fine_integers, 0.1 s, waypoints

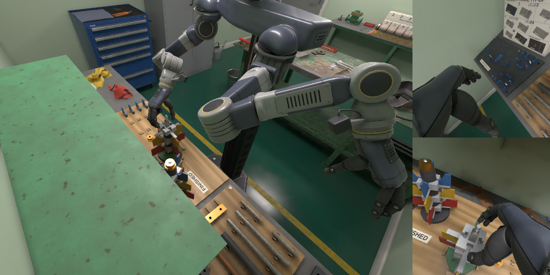R 405 27 227, -6 33 -94, 98 22 1, 65, tips 15 5 125, 24 85 126, 6 85 126, -10 41 59, -22 40 54. L 179 620 423, 0 0 -100, 2 -100 0, 96, tips 15 12 123, 21 -106 124, 4 -106 125, -13 -107 122, -28 -104 102. Base. Camera 584 617 791, -38 -56 -74, -87 50 7
40478,2672,22703,-17901,-22323,-3208,6488,1502,529,12462,2354,8516,12560,643,8518,12560,-1003,4134,5874,-2215,4038,5360,17886,62018,42282,31396,319,-50,9600,1506,1198,12309,2108,-10566,12423,400,-10619,12530,-1253,-10691,12154,-2813,-10437,10222,0,0,0

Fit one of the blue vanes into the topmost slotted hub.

40473,2272,23851,-17894,-22316,-3185,6543,1499,672,12461,2352,8632,12554,640,8641,12558,-1006,4029,6350,-2115,4038,5660,17900,62084,42251,31389,256,-60,9600,1506,1198,12309,2108,-10564,12424,400,-10618,12530,-1253,-10691,12154,-2813,-10437,10222,38,-64,1
